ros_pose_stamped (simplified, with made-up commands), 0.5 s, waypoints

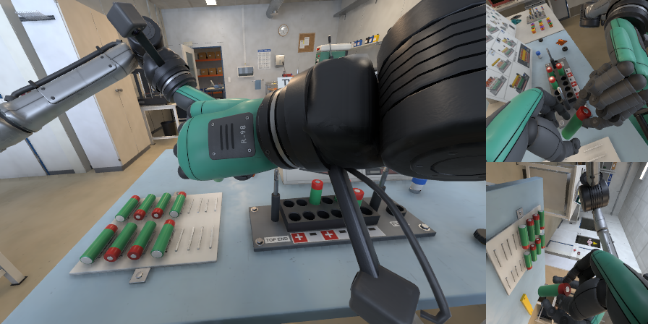R 486 88 159, 83 26 -50, -26 96 7, 7, tips 15 33 124, 15 63 125, 6 45 62, -10 43 55, -22 42 51. L 518 101 138, -36 -1 -93, -24 97 8, 20, tips 15 -23 124, 15 -71 126, 6 -44 72, -10 -41 63, -21 -39 56. Base. Head 9 4. Camera 268 14 270, 89 15 -43, 14 -99 -6
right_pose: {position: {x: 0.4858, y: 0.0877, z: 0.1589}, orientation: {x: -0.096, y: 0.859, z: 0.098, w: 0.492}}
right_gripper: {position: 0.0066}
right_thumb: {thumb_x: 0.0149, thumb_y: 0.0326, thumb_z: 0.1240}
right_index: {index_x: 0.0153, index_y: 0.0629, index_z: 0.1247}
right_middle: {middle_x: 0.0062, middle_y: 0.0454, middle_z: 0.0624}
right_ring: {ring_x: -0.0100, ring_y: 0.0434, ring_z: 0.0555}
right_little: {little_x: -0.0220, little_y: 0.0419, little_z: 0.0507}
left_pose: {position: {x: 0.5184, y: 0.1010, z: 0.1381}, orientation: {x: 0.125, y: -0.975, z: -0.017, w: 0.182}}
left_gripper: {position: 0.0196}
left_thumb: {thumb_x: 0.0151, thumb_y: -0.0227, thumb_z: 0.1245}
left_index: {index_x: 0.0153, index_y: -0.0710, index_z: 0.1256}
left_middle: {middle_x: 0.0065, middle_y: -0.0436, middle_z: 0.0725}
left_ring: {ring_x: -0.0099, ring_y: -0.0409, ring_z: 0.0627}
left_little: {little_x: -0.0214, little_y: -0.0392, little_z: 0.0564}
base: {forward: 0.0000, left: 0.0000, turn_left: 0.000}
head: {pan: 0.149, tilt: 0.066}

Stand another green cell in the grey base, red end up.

right_pose: {position: {x: 0.4675, y: 0.0393, z: 0.1581}, orientation: {x: 0.011, y: 0.906, z: 0.067, w: 0.417}}
right_gripper: {position: 0.0000}
right_thumb: {thumb_x: 0.0168, thumb_y: 0.0484, thumb_z: 0.1185}
right_index: {index_x: 0.0175, index_y: 0.0491, index_z: 0.1203}
right_middle: {middle_x: 0.0061, middle_y: 0.0454, middle_z: 0.0623}
right_ring: {ring_x: -0.0101, ring_y: 0.0437, ring_z: 0.0553}
right_little: {little_x: -0.0216, little_y: 0.0419, little_z: 0.0506}
left_pose: {position: {x: 0.4904, y: 0.1583, z: 0.1026}, orientation: {x: 0.107, y: -0.991, z: -0.031, w: 0.075}}
left_gripper: {position: 0.0076}
left_thumb: {thumb_x: 0.0157, thumb_y: -0.0336, thumb_z: 0.1227}
left_index: {index_x: 0.0159, index_y: -0.0610, index_z: 0.1238}
left_middle: {middle_x: 0.0065, middle_y: -0.0433, middle_z: 0.0725}
left_ring: {ring_x: -0.0099, ring_y: -0.0403, ring_z: 0.0644}
left_little: {little_x: -0.0215, little_y: -0.0393, little_z: 0.0584}
head: {pan: 0.148, tilt: 0.069}
